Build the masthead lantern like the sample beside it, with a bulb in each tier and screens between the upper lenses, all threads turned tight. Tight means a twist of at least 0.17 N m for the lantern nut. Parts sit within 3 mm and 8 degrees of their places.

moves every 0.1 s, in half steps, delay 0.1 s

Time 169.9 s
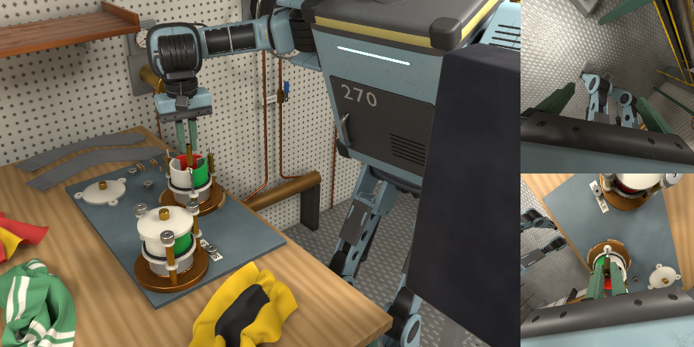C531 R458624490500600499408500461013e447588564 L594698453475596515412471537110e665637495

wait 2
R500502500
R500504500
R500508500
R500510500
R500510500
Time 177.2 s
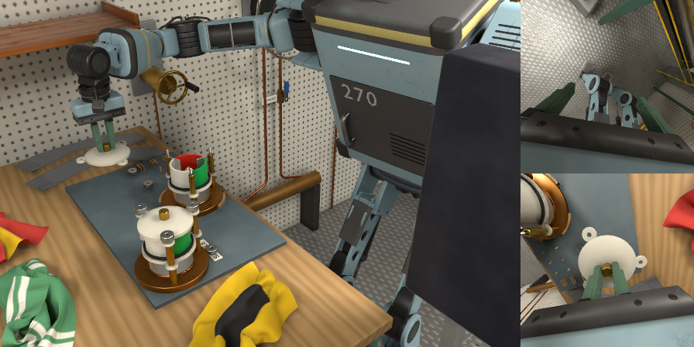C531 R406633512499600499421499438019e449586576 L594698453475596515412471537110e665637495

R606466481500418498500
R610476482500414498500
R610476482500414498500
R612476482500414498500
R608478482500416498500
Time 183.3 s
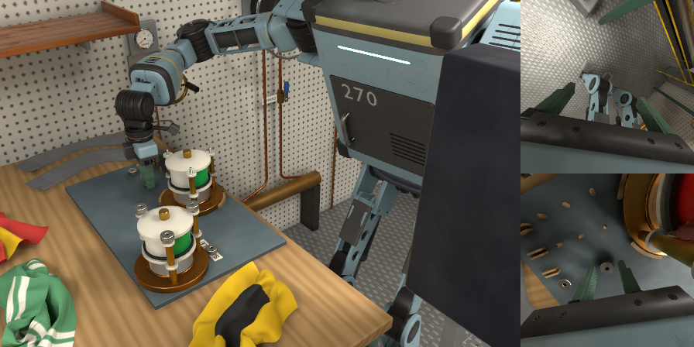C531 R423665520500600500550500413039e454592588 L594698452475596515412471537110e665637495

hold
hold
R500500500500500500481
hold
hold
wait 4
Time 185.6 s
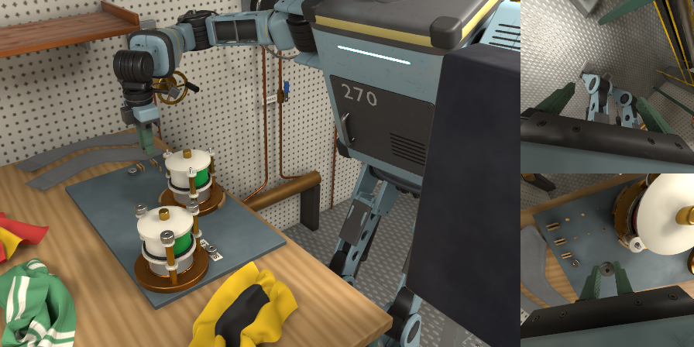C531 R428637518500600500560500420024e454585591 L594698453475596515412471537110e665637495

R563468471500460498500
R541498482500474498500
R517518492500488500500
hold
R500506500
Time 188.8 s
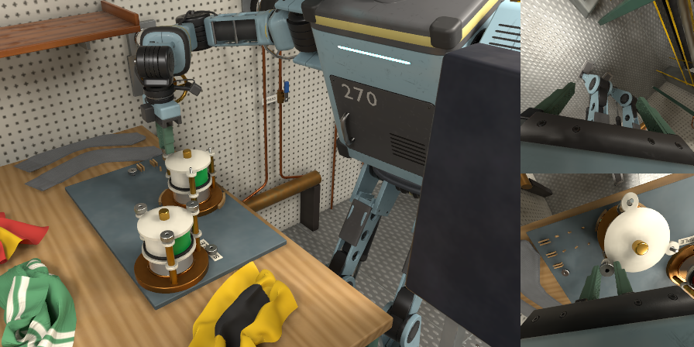C531 R440636512499600500548500412024e453585588 L594698452475596515412471537110e665637495

R500500500500620500500
R500500500500618500500e500496502
R500500498500618500500
R500500498500620500500
R500500500500620500500
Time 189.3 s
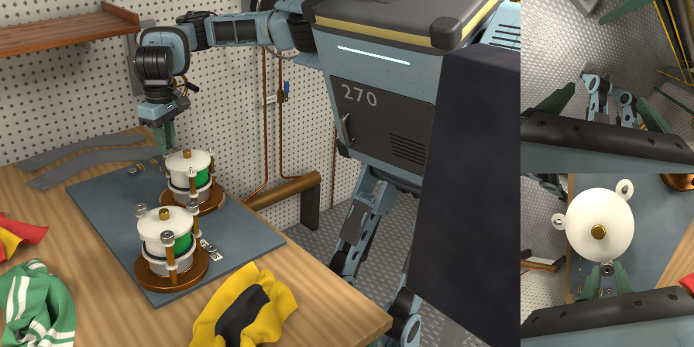C531 R440636512500600499453499411024e453586588 L594698453475596515412471537110e665637495

R500500500500620500500
R500500500500620500500
R500500498500620500500e500496502
R500500498500620500500
R500500498500620500500
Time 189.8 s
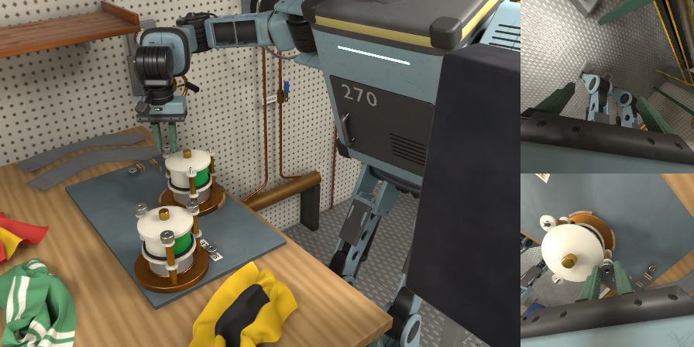C531 R441636512500600500401500513024e453586588 L594698452475596515412471537110e665637495

R500500500500620500500
R500500500500620500500
R500500500500620500500
R500500498500620502500e500498500
R500500498500620502500
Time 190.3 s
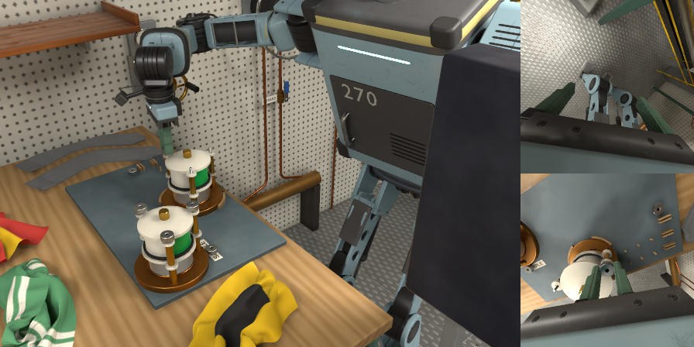C531 R441636512500600500467500594024e453587588 L594698452475596515412471537110e665637495

R500500500498618500500
R500500500498618500500
R500500500500620500500
R500500500500618500500e498496498
R500500500500604500500
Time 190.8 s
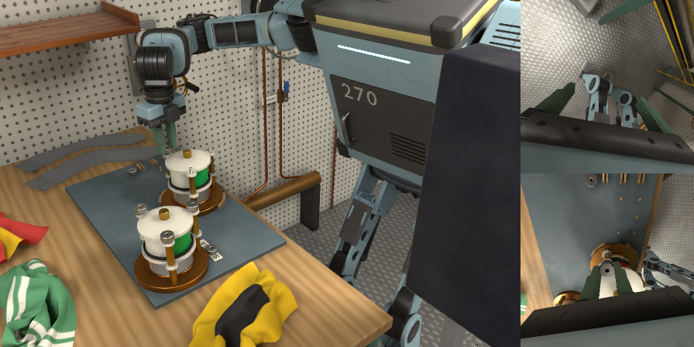C531 R441636512500600500569500572024e453588588 L594698453475596515412471537110e665637495

R500500500500582500500
R500500500500546500500
R500500500500516500500
hold
hold
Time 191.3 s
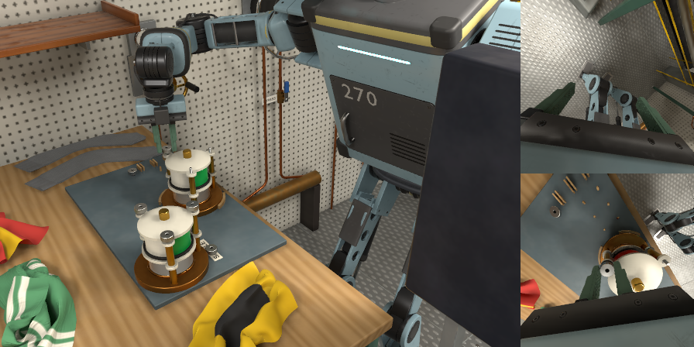C531 R440636512500600500598500520024e453587588 L594698452475596515412471537110e665637495

R500500500500470500510
R500500500500436500509
R500500500500408500500
R500500500500392500500
R500500500500384500500
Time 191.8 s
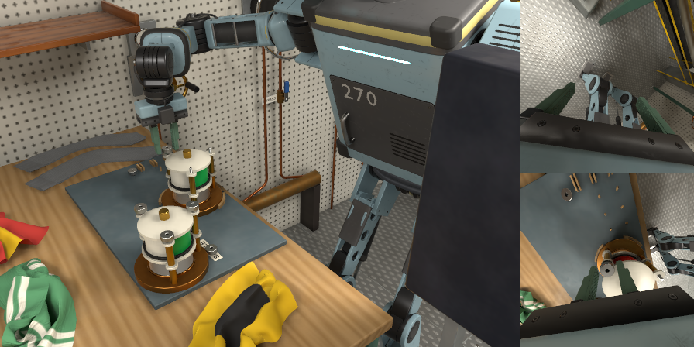C531 R440636512500600500582500557033e453587588 L594698452475596515412471537110e665637495

R500500500500384500500
R500502500500384500500e500494502
R500502500500384500500
R500500500500382500500
R500500500500382500500
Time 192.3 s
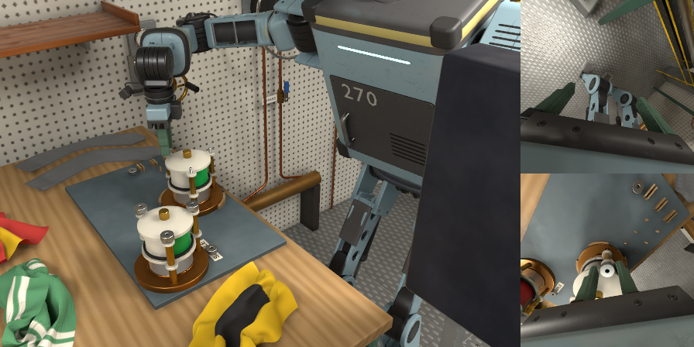C531 R440636512500600499489501599033e453587588 L594698452475596515412471537110e665637495

R500500500500382500500
R500500500500384500500
R500500500502384500500e498494498
R500500500502382500500
R500500498500382500500
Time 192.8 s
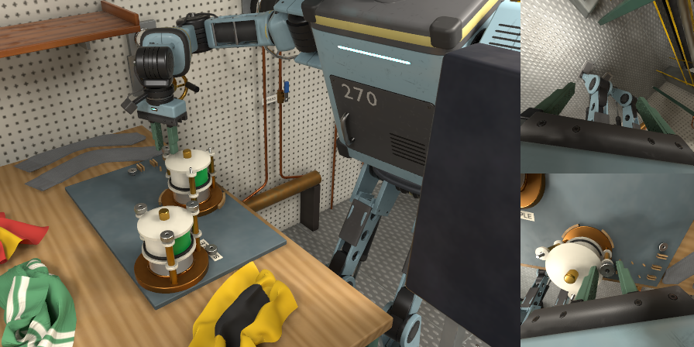C531 R441636512500600500407500537033e453586588 L594698452475596515412471537110e665637495

R500502500500382500500
R500500500500384500500
R500500500500384500500
R500500500500382500500e500492502
R500500500500384500500
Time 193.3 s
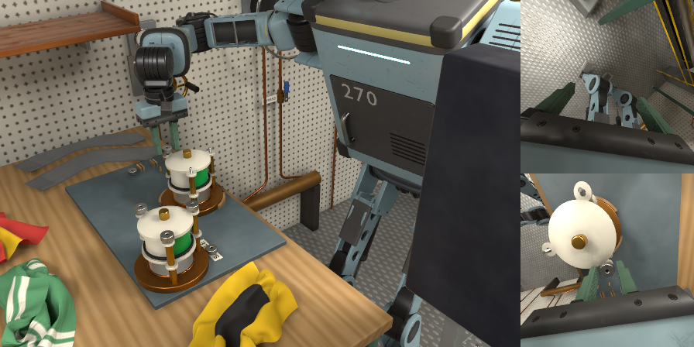C531 R441636512500600500424500435033e453586588 L594698453475596515412471537110e665637495

R500498500500384500500
R500500500500382500500
R500500500500382500500
R500502500500384500500
R500500500500384500500
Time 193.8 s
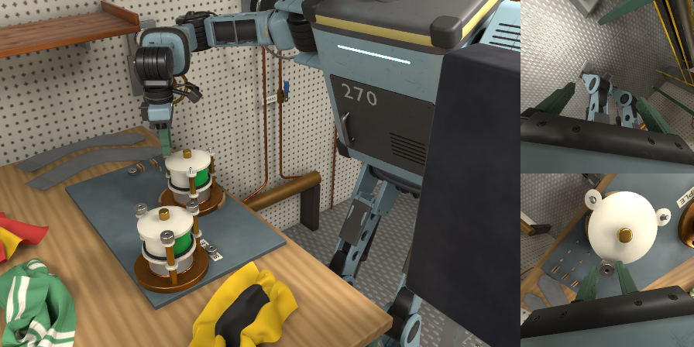C531 R441636512500600500522500402033e453586588 L594698453475596515412471537110e665637495

R500500500500386500500
R500500500500398500500e499492504
R500500500500424500487
R500500500500486500500
R500500500500546500500
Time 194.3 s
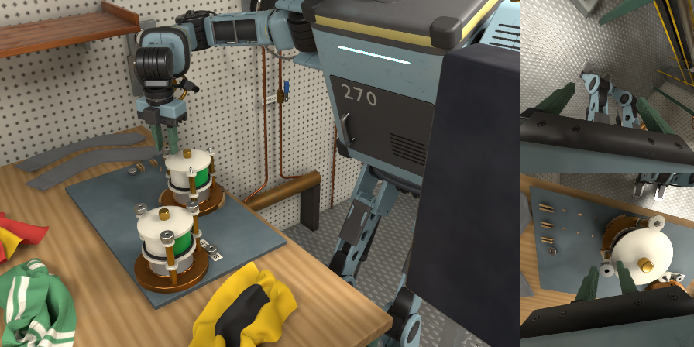C531 R441636512500600500592500460029e453585588 L594698453475596515412471537110e665637495

R500500500500588500500
R500500500500608500500
R500500500500616500494
R500500500500618500500
R500500500500618500500e500496502
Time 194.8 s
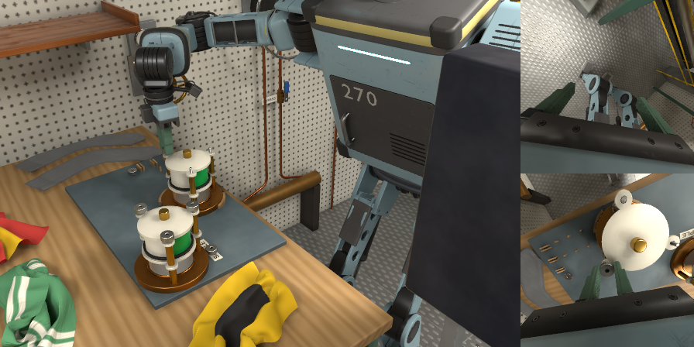C531 R440636512500600500539500408024e453586588 L594698452475596515412471537110e665637495

R500500500500618502500
R500500498500616502500
R500500498500616500500
R500500498498616500500
R500500498498618500500
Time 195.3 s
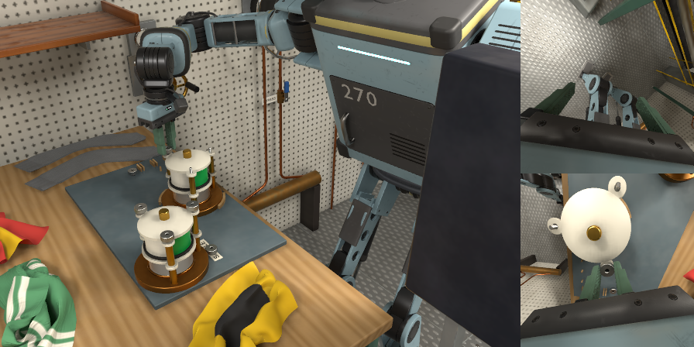C531 R440636512499600500437500422024e453586588 L594698453475596515412471537110e665637495

R500500498498618500500e500496500
R500500498500618500500
R500500498500618500500
R500500498498618500500
R500500498498616502500
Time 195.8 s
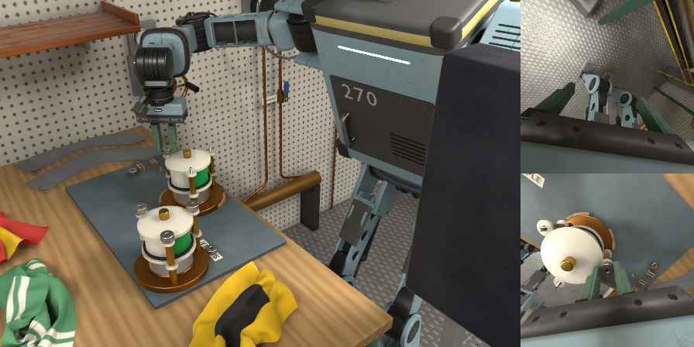C531 R441636512500600500402500520024e453586588 L594698453475596515412471537110e665637495

R500500498500616500500
R500500498500618500500e500498500
R500500498500618500500
R500500498498618500500
R500500500498618500500
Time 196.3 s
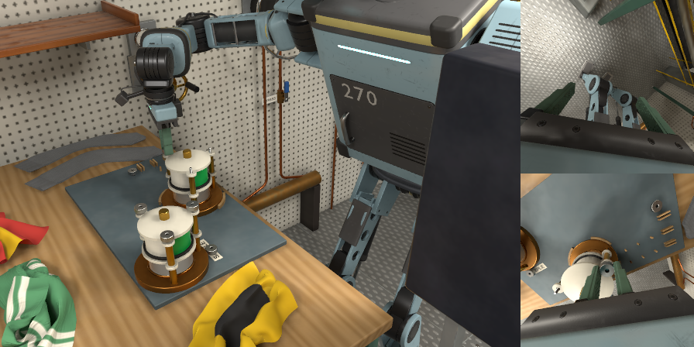C531 R441636512500600500471500596024e453587588 L594698452475596515412471537110e665637495

R500500500500618500500
R500500500500616500500e500498502
R500500500500618500500
R500500500500614500500
R500500500500600500500
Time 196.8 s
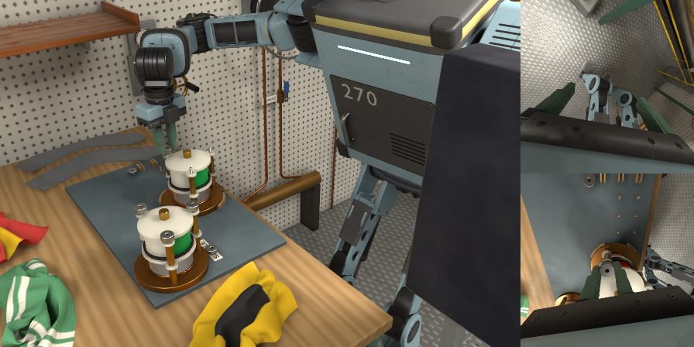C531 R441636512500600500571500570024e453587588 L594698453475596515412471537110e665637495

R500500500500580500500
R500500500500548500500
hold
hold
hold
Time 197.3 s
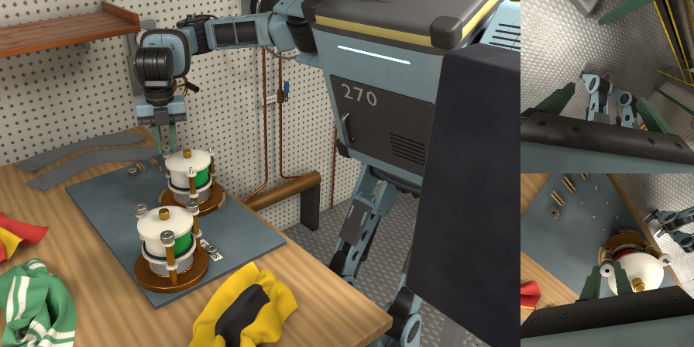C531 R441636512500600499598500519024e453588588 L594698452475596515412471537110e665637495

R500500500500468500510
R500500500500434500509
R500500500500408500500e498492498
R500500500500392500500
R500500500500386500500
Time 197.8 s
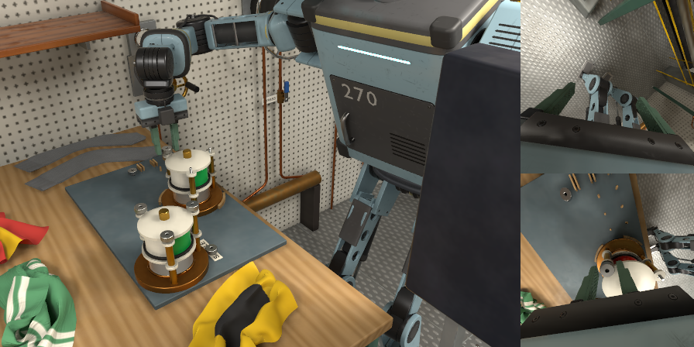C531 R441637512500600500582500557033e453587588 L594698453475596515412471537110e665637495

R500500500500384500500
R500500500500382500500
R500500500500382500500
R500500500500382500500
R500500500500382500500e498492498
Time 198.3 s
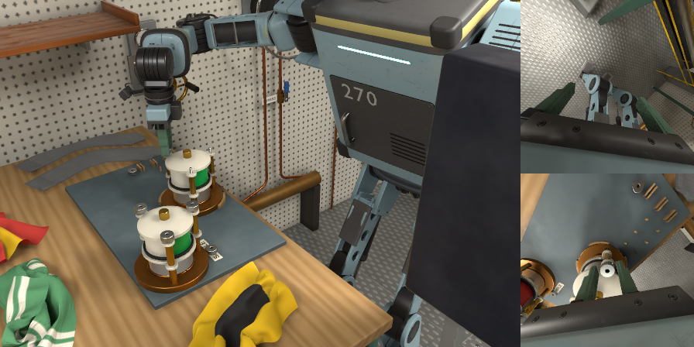C531 R441637512500600500489500599033e453587588 L594698452475596515412471537110e665637495

R500500500500382500500
R500500500500384500500
R500500500500384500500
R500500500500384500500
R500500500500382500500
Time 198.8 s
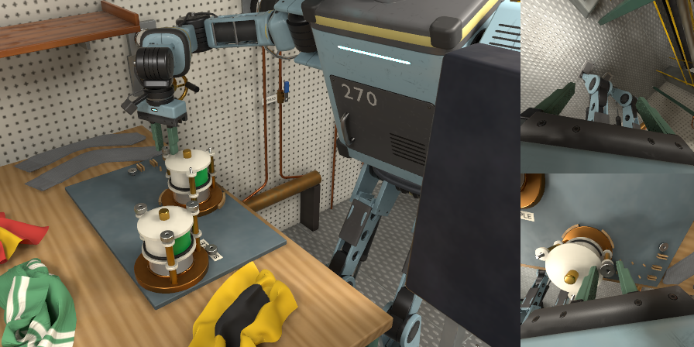C531 R441636512500600499407500537033e453586588 L594698452475596515412471537110e665637495

R500500500500382500500
R500500500500384502500e500492502
R500500500500384502500
R500498500502382500500
R500500500502382500500
